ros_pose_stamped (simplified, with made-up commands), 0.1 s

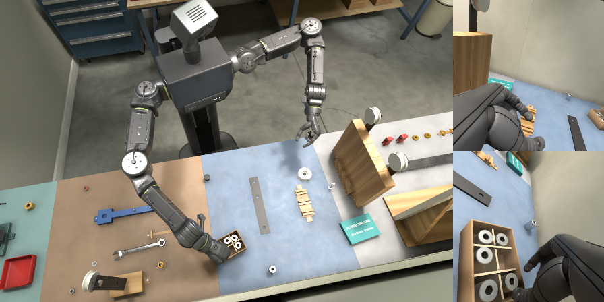R 708 -188 72, 13 -7 -99, 68 73 4, 15, tips 13 20 104, 13 58 106, 6 37 60, -8 34 52, -18 32 48. L 473 273 192, 21 -79 -57, -97 -26 0, 15, tips 13 -20 104, 13 -59 105, 5 -36 62, -8 -34 55, -18 -33 50. Base. Camera 845 -175 1098, -45 16 -88, 41 91 -5
right_pose: {position: {x: 0.7079, y: -0.1875, z: 0.0725}, orientation: {x: 0.364, y: 0.928, z: -0.008, w: 0.074}}
right_gripper: {position: 0.0149}
right_thumb: {thumb_x: 0.0126, thumb_y: 0.0199, thumb_z: 0.1044}
right_index: {index_x: 0.0128, index_y: 0.0580, index_z: 0.1057}
right_middle: {middle_x: 0.0055, middle_y: 0.0367, middle_z: 0.0596}
right_ring: {ring_x: -0.0083, ring_y: 0.0343, ring_z: 0.0523}
right_little: {little_x: -0.0176, little_y: 0.0320, little_z: 0.0480}
left_pose: {position: {x: 0.4733, y: 0.2734, z: 0.1923}, orientation: {x: 0.703, y: -0.541, z: 0.367, w: 0.280}}
left_gripper: {position: 0.0149}
left_thumb: {thumb_x: 0.0127, thumb_y: -0.0200, thumb_z: 0.1043}
left_index: {index_x: 0.0128, index_y: -0.0585, index_z: 0.1053}
left_middle: {middle_x: 0.0051, middle_y: -0.0363, middle_z: 0.0620}
left_ring: {ring_x: -0.0080, ring_y: -0.0343, ring_z: 0.0549}
left_little: {little_x: -0.0177, little_y: -0.0329, little_z: 0.0500}
base: {forward: 0.0000, left: 0.0000, turn_left: 0.000}

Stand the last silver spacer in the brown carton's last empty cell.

right_pose: {position: {x: 0.7076, y: -0.1881, z: 0.0736}, orientation: {x: 0.364, y: 0.928, z: -0.008, w: 0.074}}
right_gripper: {position: 0.0145}
right_thumb: {thumb_x: 0.0124, thumb_y: 0.0197, thumb_z: 0.1044}
right_index: {index_x: 0.0128, index_y: 0.0579, index_z: 0.1059}
right_middle: {middle_x: 0.0055, middle_y: 0.0366, middle_z: 0.0620}
right_ring: {ring_x: -0.0083, ring_y: 0.0344, ring_z: 0.0539}
right_little: {little_x: -0.0174, little_y: 0.0319, little_z: 0.0487}
left_pose: {position: {x: 0.4726, y: 0.2749, z: 0.1924}, orientation: {x: 0.704, y: -0.540, z: 0.367, w: 0.280}}
left_gripper: {position: 0.0150}
left_thumb: {thumb_x: 0.0130, thumb_y: -0.0203, thumb_z: 0.1044}
left_index: {index_x: 0.0127, index_y: -0.0582, index_z: 0.1052}
left_middle: {middle_x: 0.0048, middle_y: -0.0366, middle_z: 0.0618}
left_little: {little_x: -0.0173, little_y: -0.0332, little_z: 0.0495}
base: {forward: 0.0000, left: -0.0002, turn_left: 0.000}
